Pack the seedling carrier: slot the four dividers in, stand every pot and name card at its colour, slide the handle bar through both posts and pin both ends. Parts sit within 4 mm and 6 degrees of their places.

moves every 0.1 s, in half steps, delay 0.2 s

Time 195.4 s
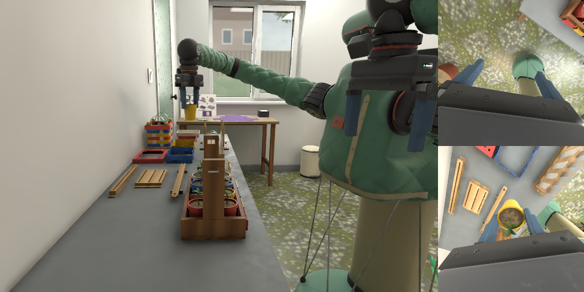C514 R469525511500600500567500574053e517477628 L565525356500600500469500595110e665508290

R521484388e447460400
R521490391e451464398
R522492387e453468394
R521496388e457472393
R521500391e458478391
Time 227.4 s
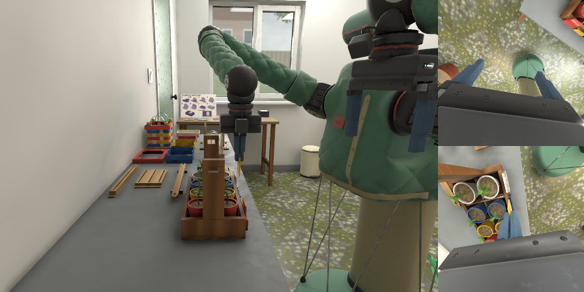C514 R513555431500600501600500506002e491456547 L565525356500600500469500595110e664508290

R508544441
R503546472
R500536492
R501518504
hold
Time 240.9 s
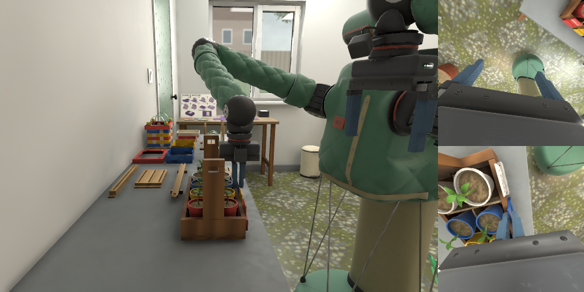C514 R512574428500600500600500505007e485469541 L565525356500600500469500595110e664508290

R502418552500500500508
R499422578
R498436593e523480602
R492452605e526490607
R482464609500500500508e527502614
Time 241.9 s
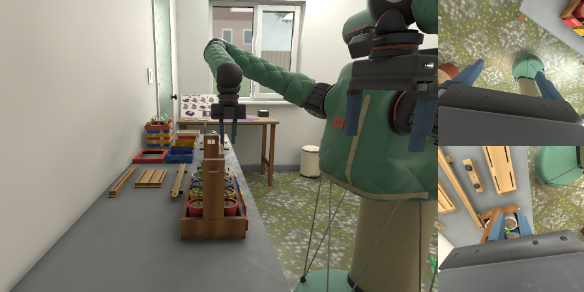C514 R504551467500600499600500506026e497462586 L565524356500600500469500595110e665508290

R428528584501500501505
R424530582
R424534580
R421536580e517542551
R423536578e517536542
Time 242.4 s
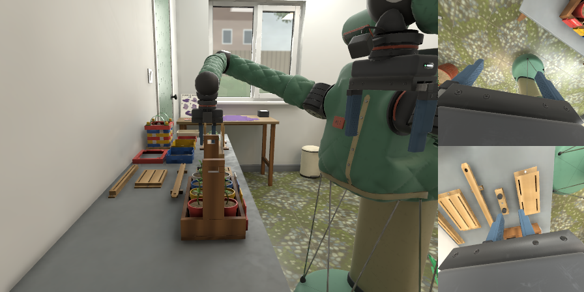C514 R487557486500600500600500506031e504473609 L565525356500600500469500595110e665508290

R424538577e516536538
R428546573500500500503e510538530
R437558564
R451568553
R472560531
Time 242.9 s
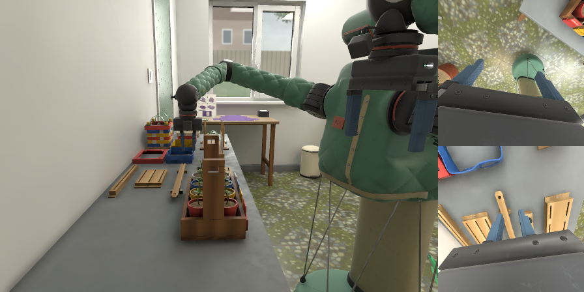C514 R465569507500600500600500506033e509483622 L565524356500600500469500595110e665508290

R492544511
R501522501
R503508500
hold
hold
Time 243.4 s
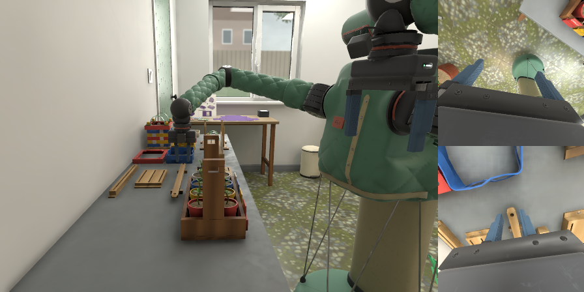C514 R460581513500600500600500506034e509491624 L565525356500600500469500595110e665508290

hold
R503510500
R503524500
R503530500e486530492
R501528501e489536497
hold
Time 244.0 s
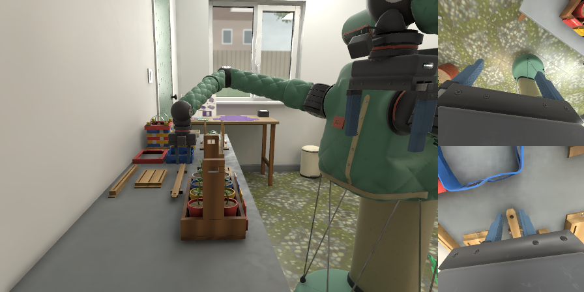C514 R460585512500600500600500506034e508492624 L565525356500600500469500595110e665508290

R501504501
hold
R501498501500500500466
R501498501
hold
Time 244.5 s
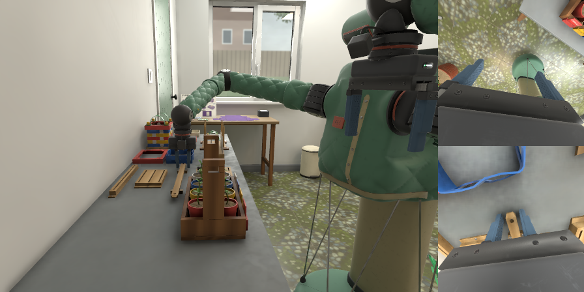C514 R460588512500600500600500506034e507496624 L565525356500600500469500595110e665508290

hold
hold
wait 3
R501476501
R501452501
R503422503
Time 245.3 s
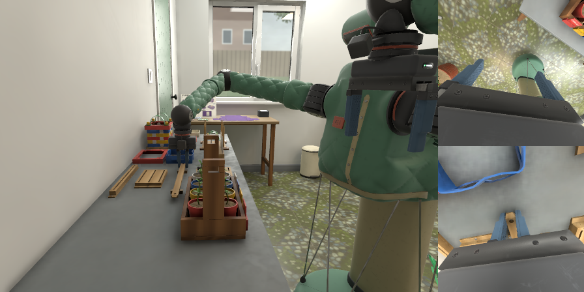C514 R460588512500600500600500506019e507496624 L565525356500600500469500595110e665508290

R506404506e511470503
R509394508e516466507
R513390513e520466511
R518394518
R524398527
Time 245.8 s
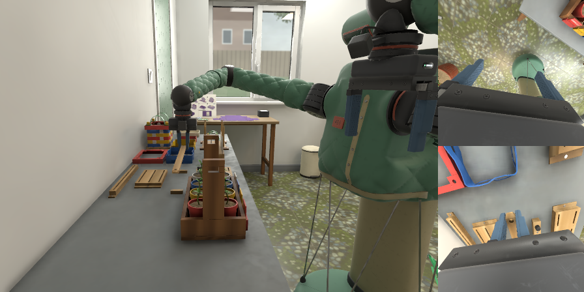C514 R461566513500600500600500506019e511490627 L565525356500600500469500595110e665508290

R536404538
R546414548e543492539
R557430559e551504548
R567448569e560520556
R573478575e564538560
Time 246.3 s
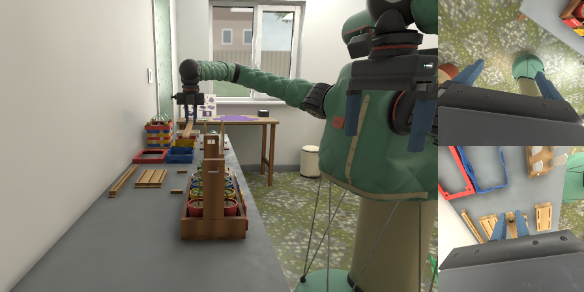C514 R470541522500600500600500506019e521486636 L565524356500600500469500595110e665508290

R571502573
R555540558
R538566538
R520558508
R510532490
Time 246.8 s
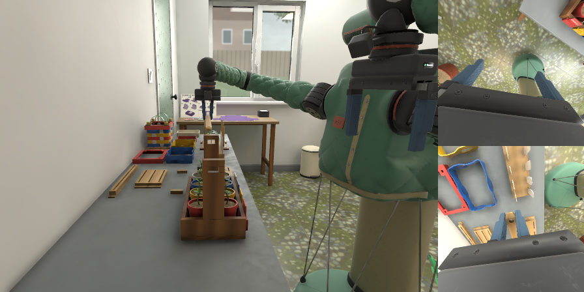C514 R486542539500600500600500506019e538496652 L565524356500600500469500595110e665508290

R503510486
hold
hold
hold
hold
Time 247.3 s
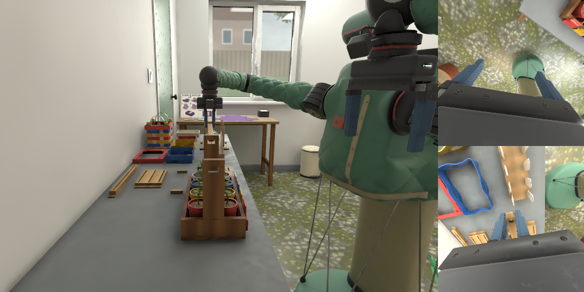C514 R487549538500600500600500505019e539500653 L565525356500600500469500595110e665508290

hold
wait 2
R501498499
hold
hold
R503496500
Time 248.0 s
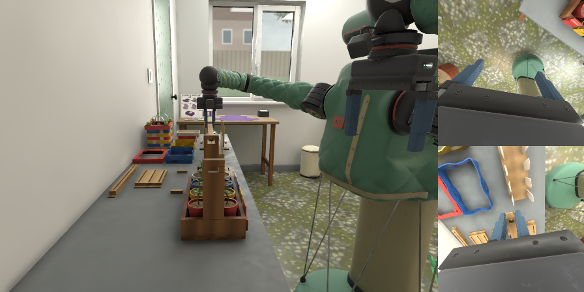C514 R487549538500600500600500506019e539500653 L565524356500600500469500595110e665508290

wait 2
R501498499
R503498494
R503498491
R503498489
R503498489
R503496489
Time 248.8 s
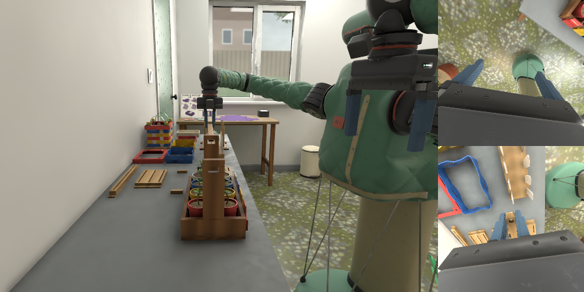C514 R487549536500600500600500506019e538499652 L565524356500600500469500595110e665508290

R503496491e489484489
R503498491
R503498489
R503498489
R503496491
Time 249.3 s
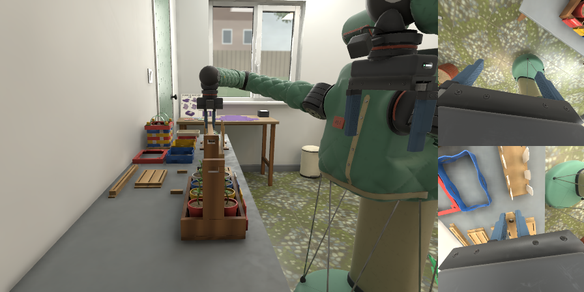C514 R487549533500600500600500506019e536496650 L565524356500600500469500595110e665508290

hold
hold
hold
R503498480499500501500
R504498456
R505498426
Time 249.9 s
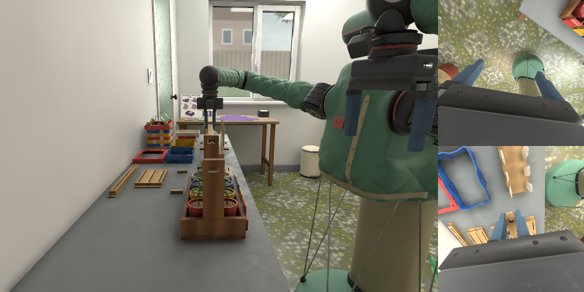C514 R488549532500600500600500505019e534495649 L565524356500600500469500595110e665508290

R507498411e430448428
R507496402e426446418
R507494400e426448410
R508496401e430454408
R508498404e434458404
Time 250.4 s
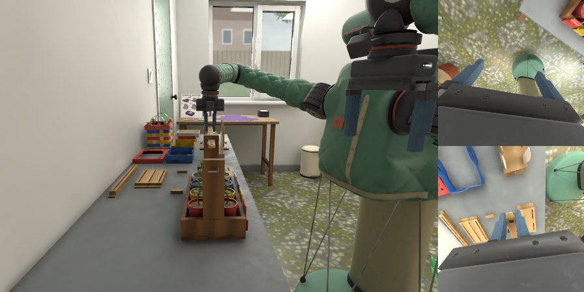C514 R488549513500600500600500505019e521485635 L565525356500600500469500595110e665508290

R508498401e436464403
R507498402e440470401
R508498401e443472396
R508498407e450476400
R505496424e461482417
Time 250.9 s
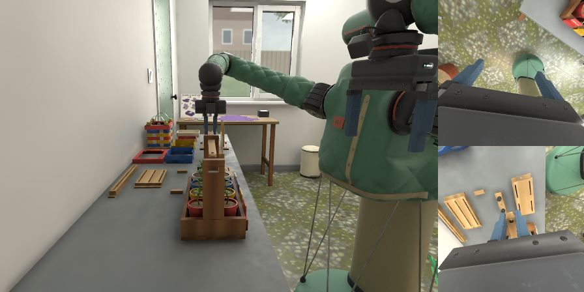C514 R490549487500600500600500505019e505474611 L565525356500600500469500595110e665508290

R505496446
R503496472
hold
hold
R503498503
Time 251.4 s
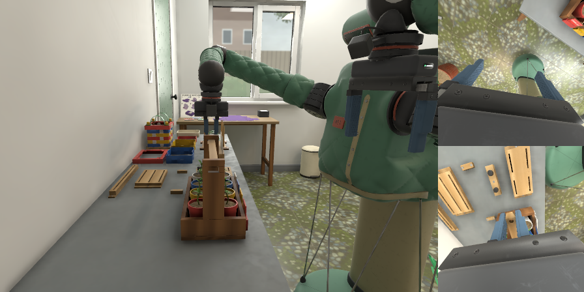C514 R491549469500600500600500505019e497469593 L565525356500600500469500595110e665508290

hold
R501498496
R500498494
R500498492
R503498491
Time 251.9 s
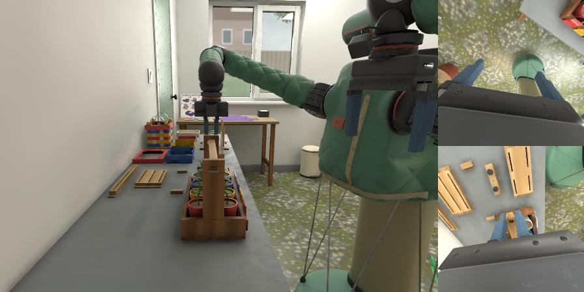C514 R491549469500600500600500505019e496469593 L565525356500600500469500595110e665508290

R503496491
R503496491
R501496490
R501498490
R501498490
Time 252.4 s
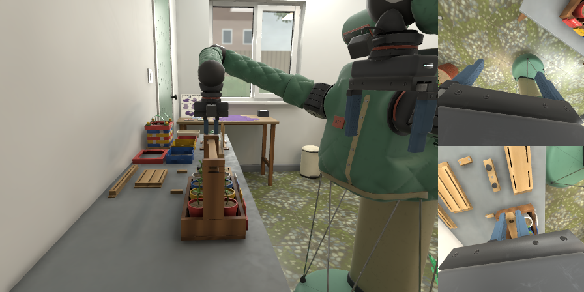C514 R491549466500600500600500505019e495469590 L565525356500600500469500595110e665508290

R503498491
R503498491
R503498491
R503498491
R503498491
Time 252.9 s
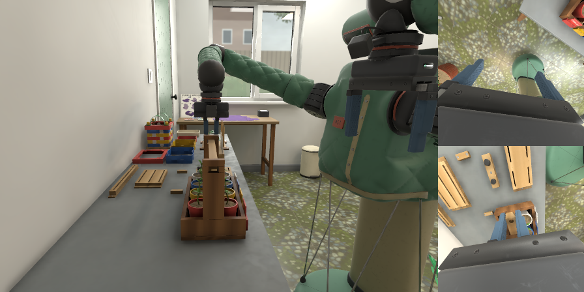C514 R492549463500600500600500505019e494468587 L565525356500600500469500595110e665508290

R501498490
R501498490
R501498490e494498480
R503498491
R503498491
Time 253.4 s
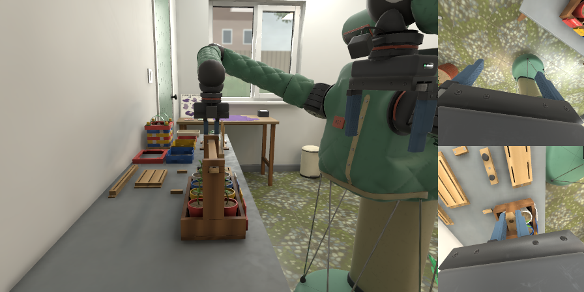C514 R492549460500600500600500505019e493468584 L565525356500600500469500595110e665508290

R501498493
R501498496
hold
hold
hold
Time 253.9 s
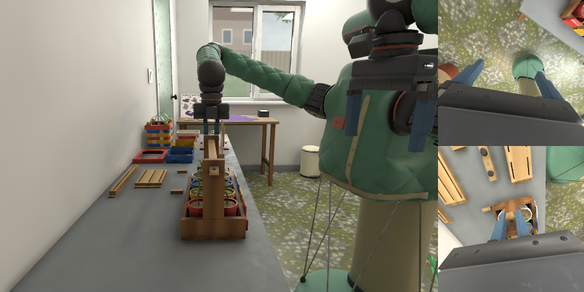C514 R492549457500600500600500505019e493467581 L565525356500600500469500595110e665508290

hold
hold
R500498503
hold
R501498504
hold
hold
R501496501500500500511
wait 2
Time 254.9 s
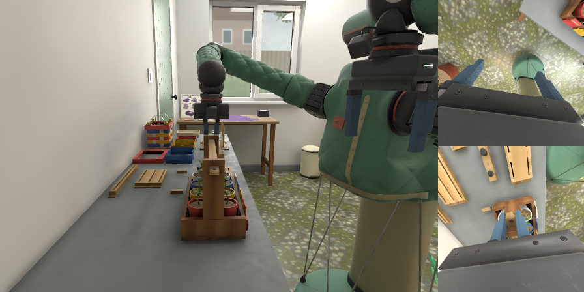C514 R492550458500600500600500505019e493467581 L565525356500600500469500595110e665508290

hold
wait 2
R501474504
R499454507
R486456528
R472482554e514508545
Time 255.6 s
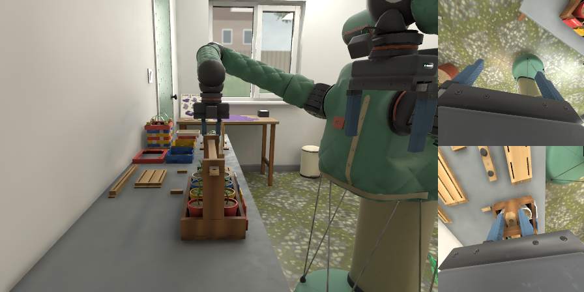C514 R492548458500600500600500505030e493467581 L565525356500600500469500595110e665508290

R461524571e510528555
R459560572e503546551
R464588562e495556540
R473598550e490556524
R485600533e484554507
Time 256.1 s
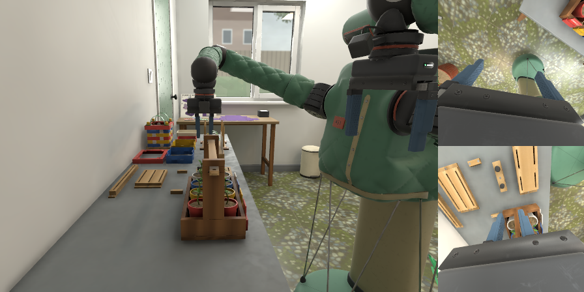C514 R484549470500600500600500505030e497470594 L565524356500600500469500595110e664508290

R492596520e482550499
R496574510e483538492
R499548504e487522490
R501524504
R500508503
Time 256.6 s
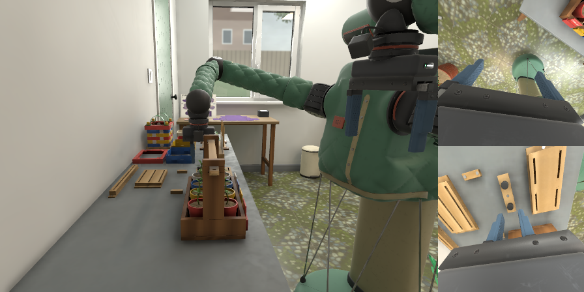C514 R480573477500600500600500506030e494482598 L565525356500600500469500595110e665508290

hold
R501498501
hold
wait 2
R501508501
R501520501
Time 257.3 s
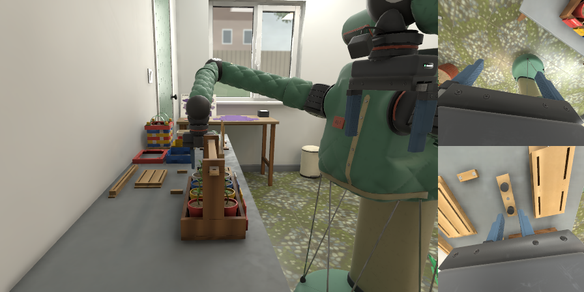C514 R480577478500600500600500505030e493484598 L565525356500600500469500595110e665508290

R501528504
R501524504
R501514501
R501504501
hold
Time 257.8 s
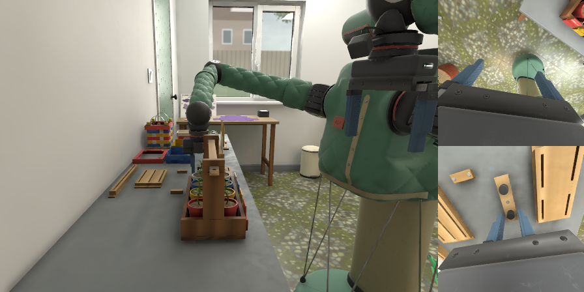C514 R480582478500600500600500505030e492486597 L565525356500600500469500595110e665508290

R503498503500500500470
hold
hold
hold
hold
hold
